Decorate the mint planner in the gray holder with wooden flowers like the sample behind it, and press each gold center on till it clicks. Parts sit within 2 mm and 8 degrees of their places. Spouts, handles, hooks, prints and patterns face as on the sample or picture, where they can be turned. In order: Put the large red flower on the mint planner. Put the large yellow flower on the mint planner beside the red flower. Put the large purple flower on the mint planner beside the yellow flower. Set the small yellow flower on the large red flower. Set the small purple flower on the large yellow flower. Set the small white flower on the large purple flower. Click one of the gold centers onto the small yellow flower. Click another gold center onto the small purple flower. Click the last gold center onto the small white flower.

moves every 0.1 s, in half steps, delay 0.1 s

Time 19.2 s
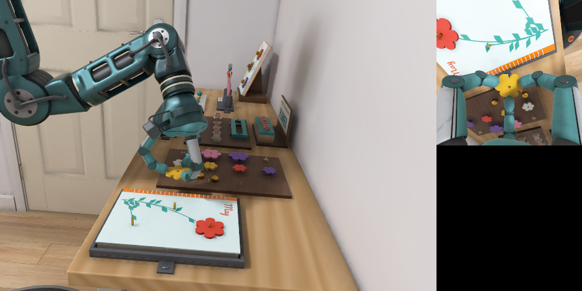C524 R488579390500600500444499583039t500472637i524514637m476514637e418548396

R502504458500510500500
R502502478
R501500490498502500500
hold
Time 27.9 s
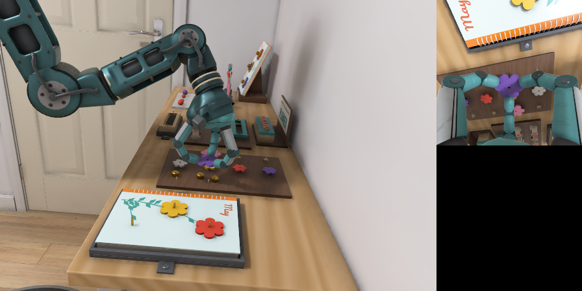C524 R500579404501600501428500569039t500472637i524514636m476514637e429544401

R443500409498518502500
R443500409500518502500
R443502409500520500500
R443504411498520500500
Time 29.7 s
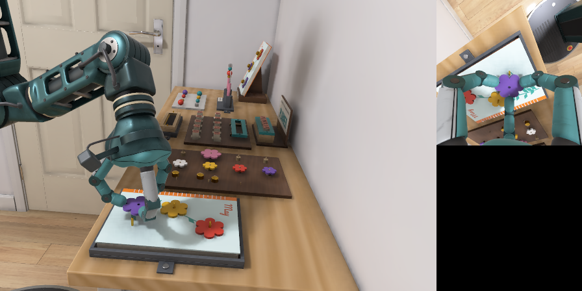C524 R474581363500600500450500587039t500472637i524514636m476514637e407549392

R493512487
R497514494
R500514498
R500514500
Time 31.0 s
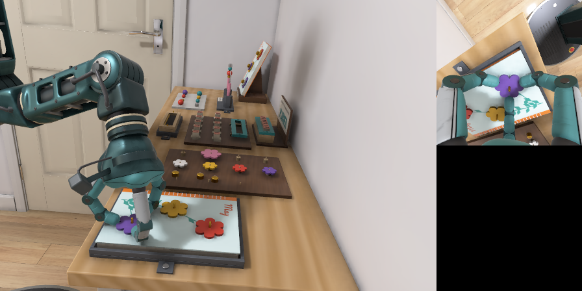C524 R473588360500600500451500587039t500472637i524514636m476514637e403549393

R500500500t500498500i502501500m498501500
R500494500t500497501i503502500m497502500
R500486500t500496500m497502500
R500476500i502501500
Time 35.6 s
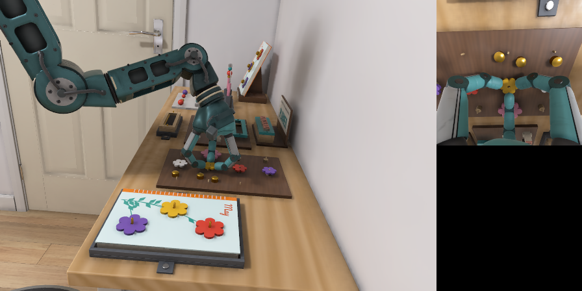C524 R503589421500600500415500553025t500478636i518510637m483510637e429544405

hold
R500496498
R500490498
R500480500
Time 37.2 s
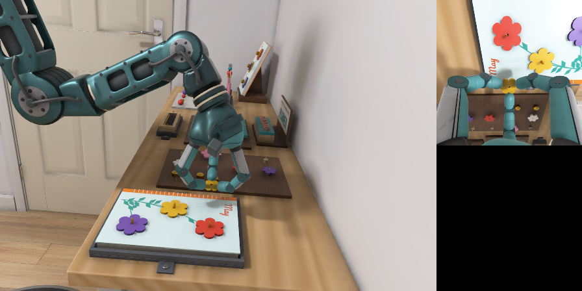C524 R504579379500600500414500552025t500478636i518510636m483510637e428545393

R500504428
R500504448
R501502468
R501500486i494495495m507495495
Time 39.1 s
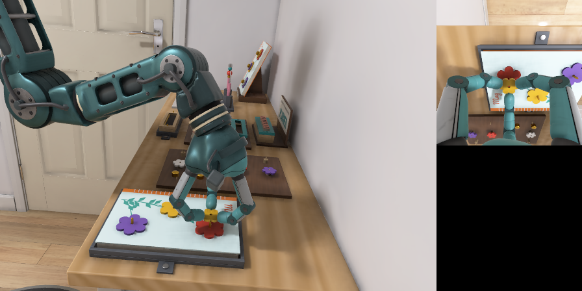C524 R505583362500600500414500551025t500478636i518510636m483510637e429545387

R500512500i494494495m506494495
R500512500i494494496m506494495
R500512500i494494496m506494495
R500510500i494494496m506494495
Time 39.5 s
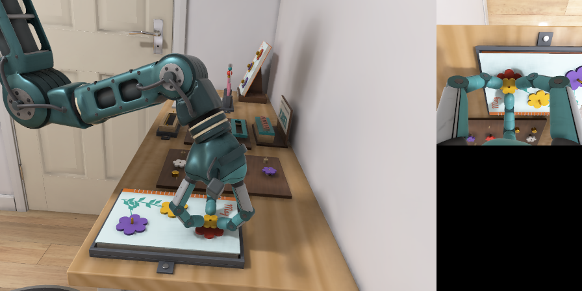C524 R505585362500600500413500550025t500478636i518510636m483510637e428545387

R500508500i494494495m506494495
R500506500i494494495m506494495
Ri494494496m506494495
Ri494494496m506494495
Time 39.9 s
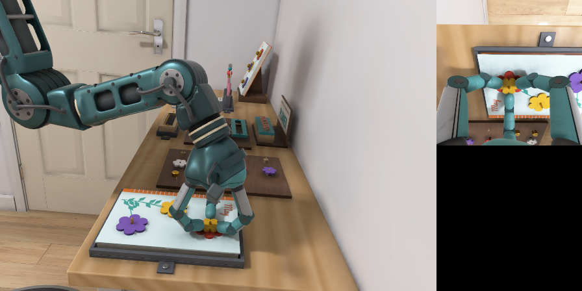C524 R505587362500600500413500550025t500478636i518510636m483510637e428545387

Ri494494496m506494495
Rt500504498i496496497m504496497
Rt500501499i499498499m502498499
Rt500499500i501500500m499500500
R500502500t500498500i501501500m499501500
R500500500t500497500i502501500m498501500
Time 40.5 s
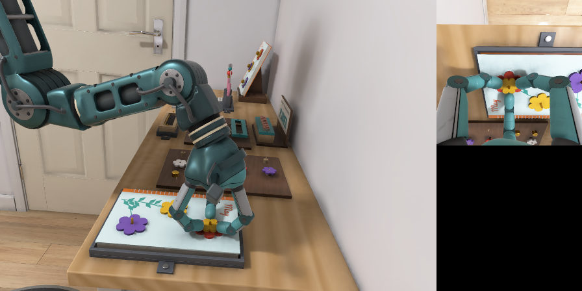C524 R505587362500600500413500550025t500478636i518510636m483510637e428545387

R498494500t500497500i504502500m495503500
R500486500
R500478500
R502470502
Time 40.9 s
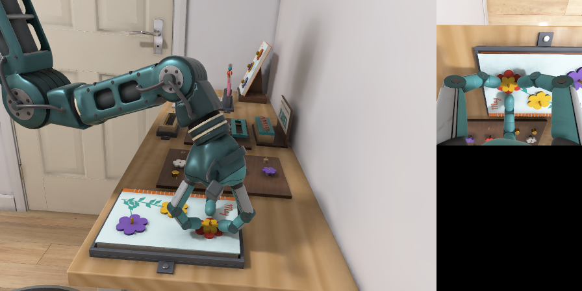C524 R505585362500600500414500550034t500475636i522512636m478513637e428545387

R509476515
R519484532
R530490553500498500500
R538490567
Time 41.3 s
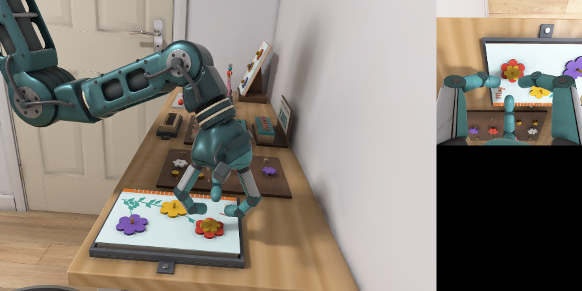C524 R508580367500600500413500550035t500475636i522513636m477513637e430544387

R545492580500498500500
R549496584500496500500
R551498587
R549500586502496500500
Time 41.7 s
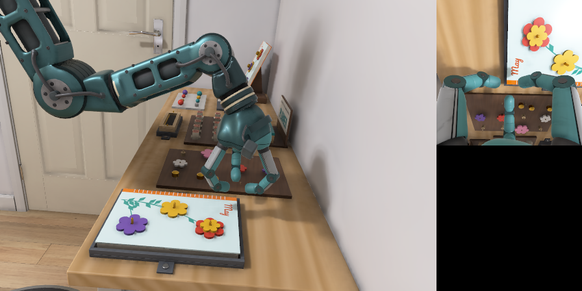C524 R518579384500600499412500548035t500475636i522513636m477513637e438541392

R549500588
R551500587500496498500
R551502587500496498500
R549508586
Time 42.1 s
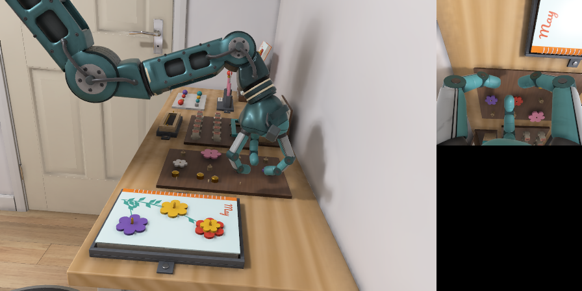C524 R529579403500600500411500545035t500475636i522513636m477513637e448535400

R544514576500498500500
R535516561500496498500
R523514542
R512508523
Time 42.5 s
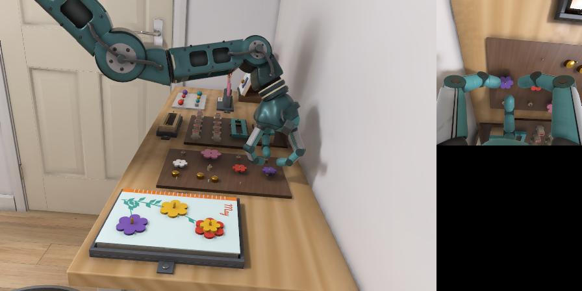C524 R537582419500600500410500543035t500475636i522513636m477513637e457527408

R507502511
hold
hold
hold
hold
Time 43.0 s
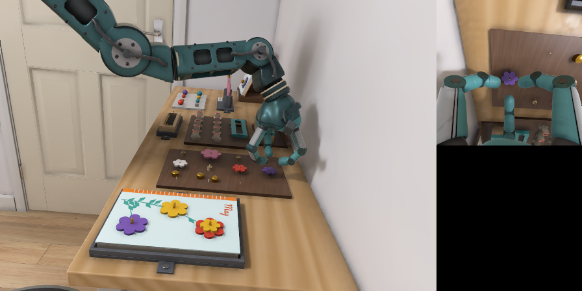C524 R539583421500600500410500543035t500475636i522513636m477513637e459525410

R500510498
R500520498
R500522500
R500520500
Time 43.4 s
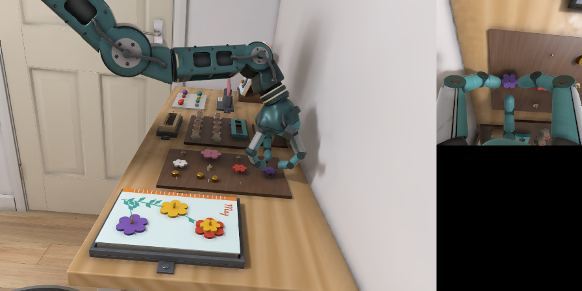C524 R538586421500600500410500544035t500475636i522513636m477513637e459525410

R502518500500500500500
R500514500
hold
hold
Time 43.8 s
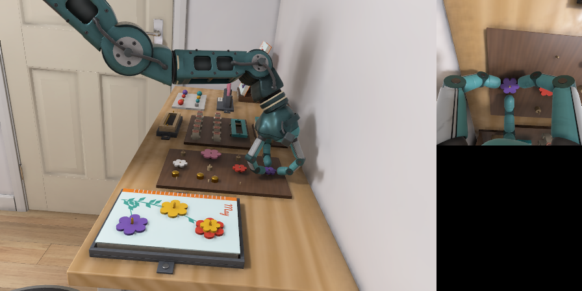C524 R539589421500600500410500544035t500475636i522513636m477513637e460524410

R500500500
hold
Rt500504500i498499500m503498500
Rt500506500i496498500m505497500
Ri496498500
Rt500504500i496498500m505497500
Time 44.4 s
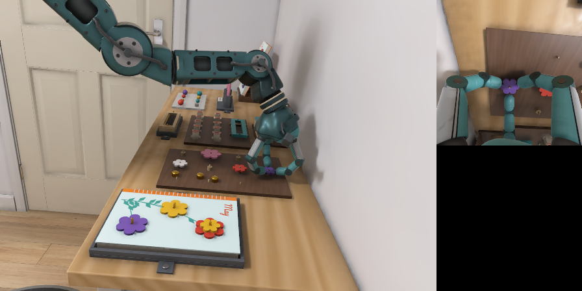C524 R539589421500600500410500544030t500478636i521512636m480512637e459524410

Ri496498500m505497500
Rt500499499i499499499m502499499
Rt500501498i496498497m504498497
Rt500504497i493496495m506496495
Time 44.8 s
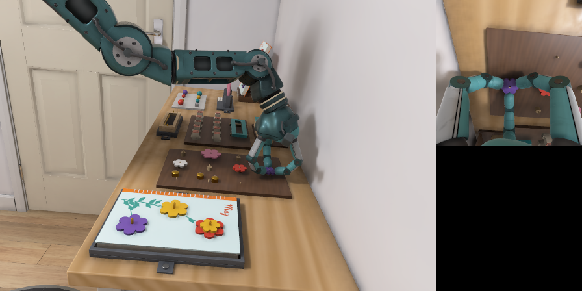C524 R539589421500600500410500544025t500480637i519511637m483510638e460524410

Rt500505497m506496495
R500496500
R500490500
R500480500
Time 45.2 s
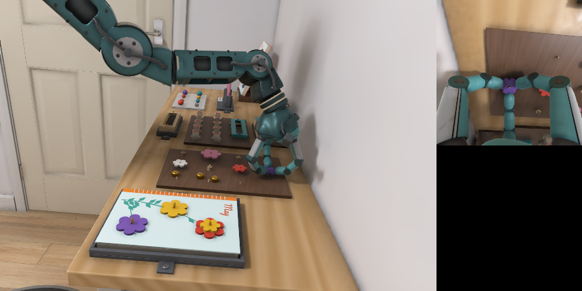C524 R539589421500600500410500544025t500479636i518511637m483510637e459524410

R498474500
R489476489
R476480476500502502500
R459480460
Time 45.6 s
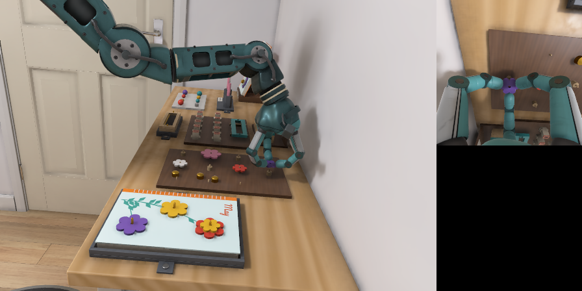C524 R538585420500600500410500544025t500479636i518511637m483510637e458526410

R446478449500502500500
R435482440500504500500
R431486436
R431494434500502502500
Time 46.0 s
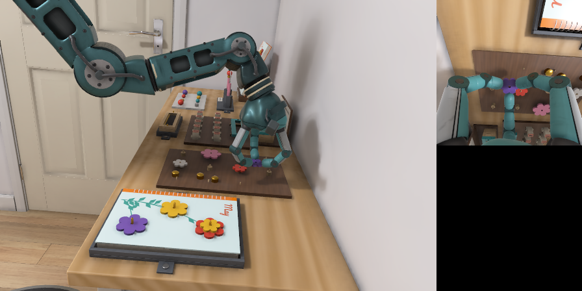C524 R528580411500600500411500545025t500479636i518511637m483510637e447535404

R431500434500504502500
R431500434i494495496m506495496
R431500436498504500500i494495496m506495496
R431502436i494495495m506495495
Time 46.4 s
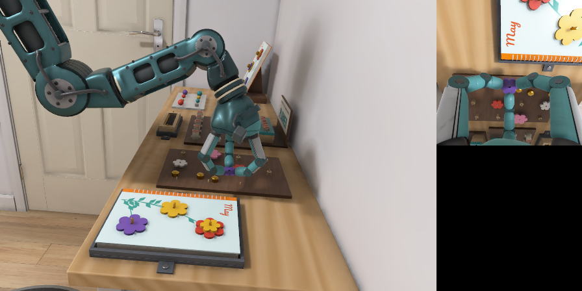C524 R513579397500600501412500547025t500479636i518511637m483510637e434543397

R433504436500502502500i494495495m506495495
R441504443500502502500i494495496m506495496
R452506452500504500500i494494496m506495496
R465506467i494494496m506495496
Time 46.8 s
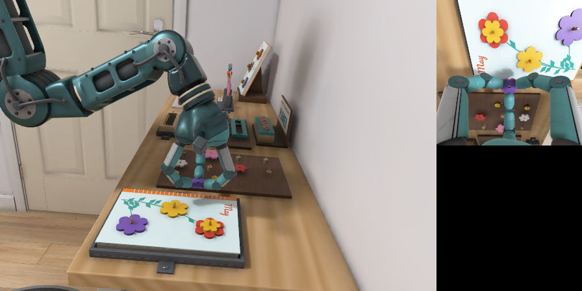C524 R497580381500600500413500549025t500479636i518511636m483510637e421547393

R478502480i494494496m506495496
R491500489i494494496m506495496
R496502496i494494496m506495496
Ri494494496m506495496
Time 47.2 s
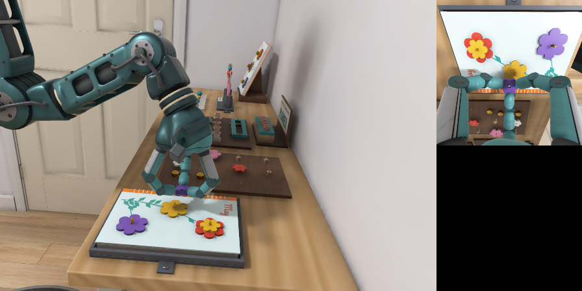C524 R491580376500600500414500551025t500479636i518511636m483510637e416548392

Ri494494496m505495496
Ri494494496m505495496
Ri494494496m505495496
Ri494494496m505495496
Ri494494496m505495496
Ri494494496m505495496
Ri494494496m505495496
Ri494494496m505495496
R493504493i495494496m505495496
R485508487i495494496m505495496
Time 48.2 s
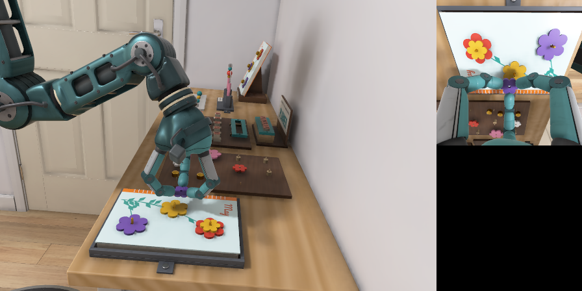C524 R491580376500600500414500551025t500479636i518511637m483510637e415548392

R487512489i495494496m505495496
R493512493i495494496m505495496
R496512496i495494496m505495496
R498512498i495494496m505495496
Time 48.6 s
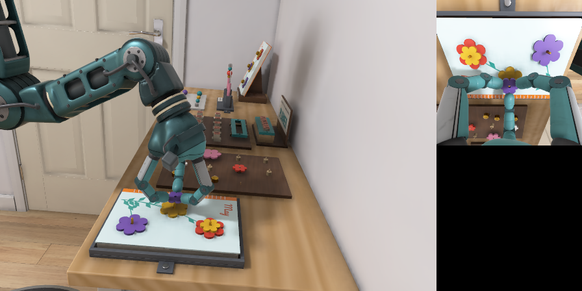C524 R489583374500600500414500550025t500479636i518511637m483510637e413549392

R500512500i495494496m505495496
R500512500i495494496m505495496
R500510500i495493496m505495496
R500510500i495493496m505495496
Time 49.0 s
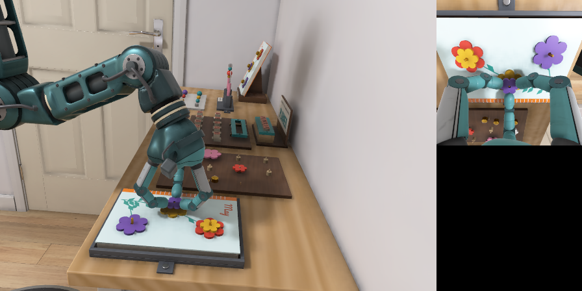C524 R489585374500600500414500551025t500479636i518511637m483510637e412549392

Ri495493496m505495496
Ri495493496m504495496
Rt500506497i495493496m504495496
Ri495493496m504495496
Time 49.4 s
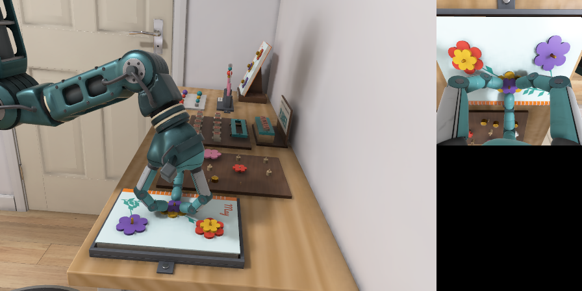C524 R489587374500600500414500551025t500479636i518511637m483510637e411549392

Rt500504497i496495497m503496497
Rt500501499i499498499m501499499
R500502500t500499500i501500500m499500500
Rt500498500i501501500m499501500
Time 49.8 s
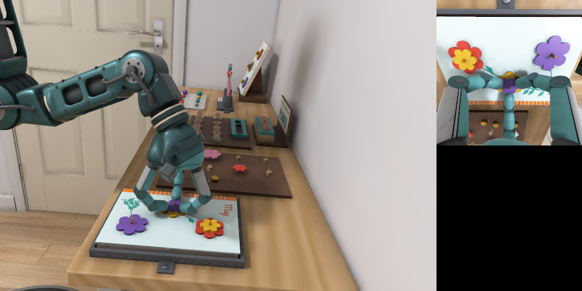C524 R489587374500600500414500551025t500479636i518511637m483510636e411549392

Rt500497500i502501500m498501500
R500494500t500496500i504502500m495503500
R500486500
R500476500i502501500
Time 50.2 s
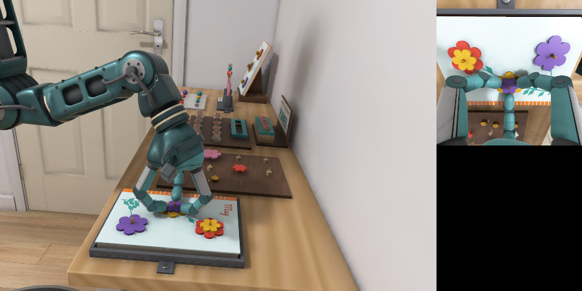C524 R489586374500600500414500551030t500476636i520512637m480511636e411549392

R500470504
R500476518
R499486538500502502500
R497490562500504502500
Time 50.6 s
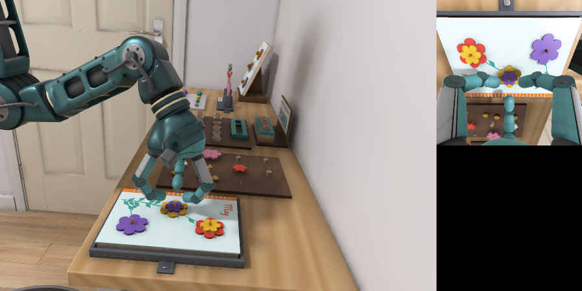C524 R489581375500600500414500551035t500474636i522513637m477513636e413549392

R495490580500504500500
R494494594500504500500
R493498602500506500500
R493502604500506500500
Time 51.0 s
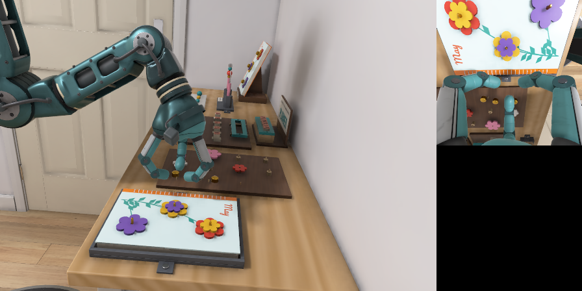C524 R488579392500600500415500553035t500474636i522513637m477513637e413549395

R495508602502504500500
R496514590502504500500
R496516574
R498514550502502500500
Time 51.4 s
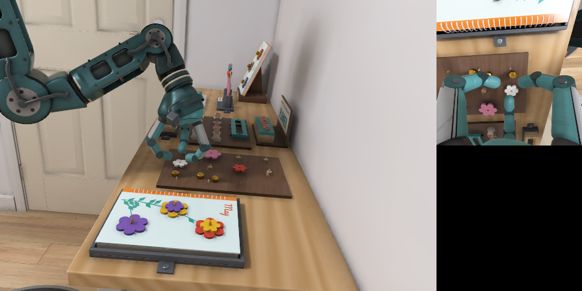C524 R486581413500600499417501556035t500474636i522513637m477513637e415548400

R497510530502502500500
hold
R500500502
hold
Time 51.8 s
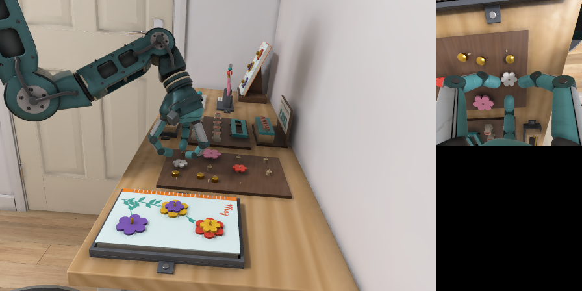C524 R486583421500600500418500558035t500474636i522513637m477513637e416548402

hold
hold
R500510500
R500518500
R500522500
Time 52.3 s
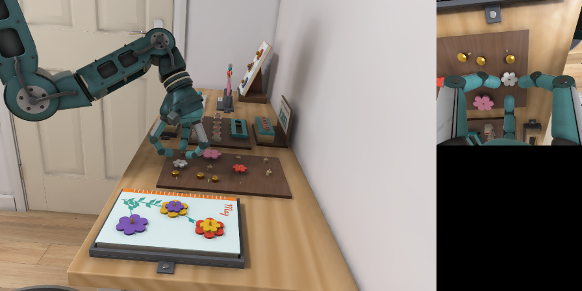C524 R486584421500600500418500557035t500474636i522513637m477513637e416548402

R500522500
R500520500
R500514500
R500506500
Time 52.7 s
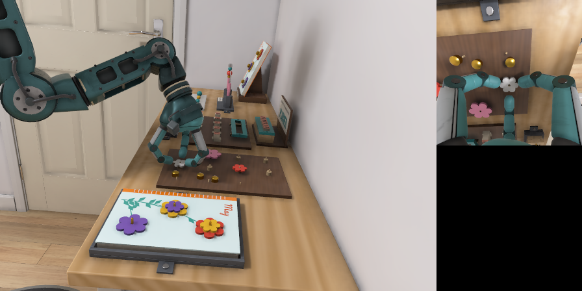C524 R486588421500600500418500557035t500474636i522513637m477513637e415548401

hold
hold
Rt500506500i496497500m504497500
hold
Rt500505500i495497500m504497500
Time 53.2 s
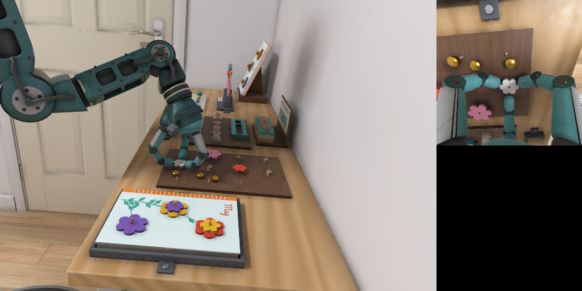C524 R486589421500600500418500557033t500476636i522512637m478513637e415548401

Rt500503500i495497500m504497500
Rt500498500i499500500m504497500
Rt500499499i498499498m502499498
Rt500502497i495497496m504498496
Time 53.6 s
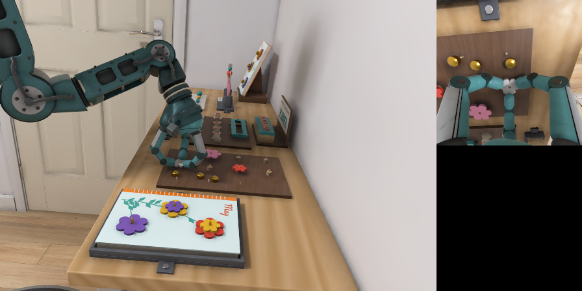C524 R486589421500600500418500557025t500479637i518510638m482510637e415548401

Rt500505497i493496496m505497496
R500498500i494496496
R500494500
R500484500i494496496
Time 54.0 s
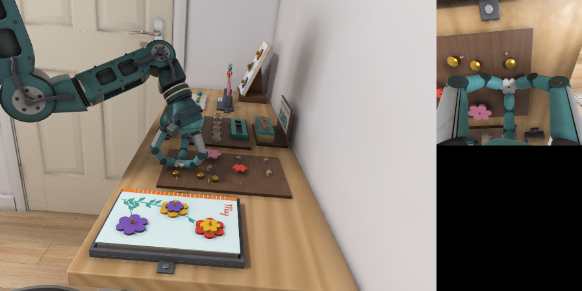C524 R486589421500600500418500557025t500478636i518510637m482510636e415548401

R500476500i494496496
R501476494500504500500
R496482482500510502500i493495496m505496497
R493482463500516502500m506496496
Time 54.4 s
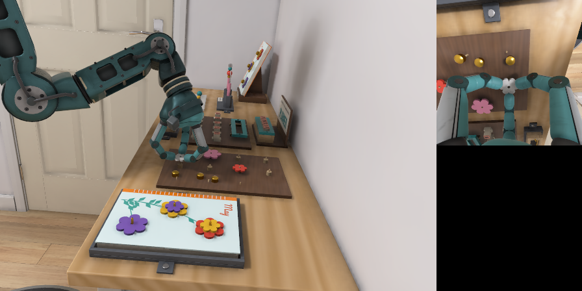C524 R486585421500600500419500558025t500478636i518510637m482510636e416548401

R488482447500524500500i493495495m506496496
R487482435500530500500i493495495m506496496
R486482429500532500500
R486486425498534500500i493495495m506496496
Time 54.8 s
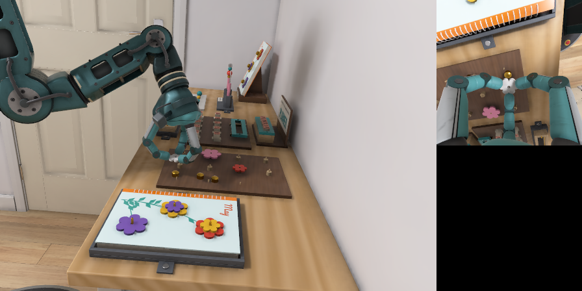C524 R484581410500600501430499571025t500478636i518510637m482510636e415548399

R484494424498534502500i493495495m505496496
R484498424500536502500i494494495m505495496
R486498425498536500500i494494495m505495496
R486500425498534500500i494494495m505495496
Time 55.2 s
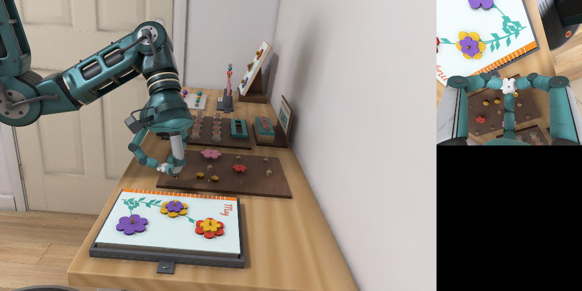C524 R480579393500600501451499587025t500478636i518510637m482510636e413548396

R484502424498534500500i494494495m505495496
R484502424498534500500i494494495m505495496
R484502426500534500500i494494495m505495496
R486502431500532500500i494494495m505495496
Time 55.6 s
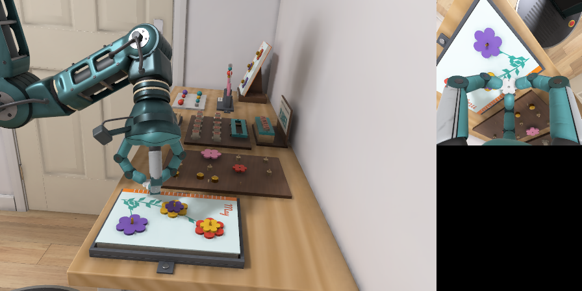C524 R477579377500600500475500597025t500478636i518510637m482510636e413549394

R489502439498528502500i494494495m505495496
R492502453498522502500i494494495m505495496
R495500469498514500500i494494495m505495496
R497500484498508500500i494494495m505495496
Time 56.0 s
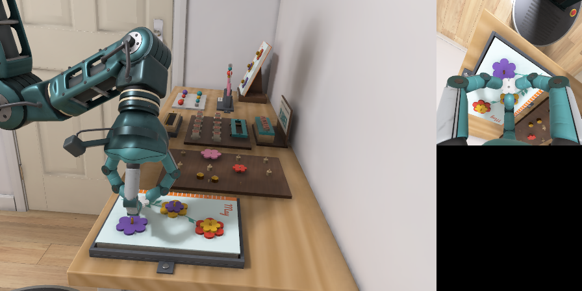C524 R474580363500600501497499600025t500478636i518510637m482510636e415548391

R499500492t500506497i494494496m505495497
R500500498500502500500i494494496m505495497
Ri494494496m505495497
Ri494493495m505495496
